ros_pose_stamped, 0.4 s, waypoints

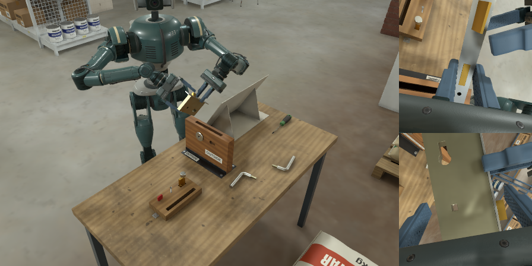R 540 -25 377, 53 63 -57, -7 70 71, 102. L 536 45 369, 6 -71 -70, -87 -39 31, 22. Base. Camera 1712 -432 1131, -74 30 -60, 38 93 0
right_pose: {position: {x: 0.5405, y: -0.0253, z: 0.3766}, orientation: {x: 0.074, y: 0.883, z: 0.380, w: 0.266}}
right_gripper: {position: 0.1017}
left_pose: {position: {x: 0.5363, y: 0.0449, z: 0.3690}, orientation: {x: 0.803, y: -0.454, z: 0.219, w: 0.318}}
left_gripper: {position: 0.0216}
base: {forward: 0.0000, left: 0.0000, turn_left: 0.000}

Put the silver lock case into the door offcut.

right_pose: {position: {x: 0.5030, y: -0.0637, z: 0.3905}, orientation: {x: 0.145, y: 0.860, z: 0.431, w: 0.232}}
right_gripper: {position: 0.1025}
left_pose: {position: {x: 0.5355, y: 0.0453, z: 0.3716}, orientation: {x: 0.801, y: -0.454, z: 0.223, w: 0.320}}
left_gripper: {position: 0.0002}
base: {forward: -0.0001, left: 0.0000, turn_left: 0.000}
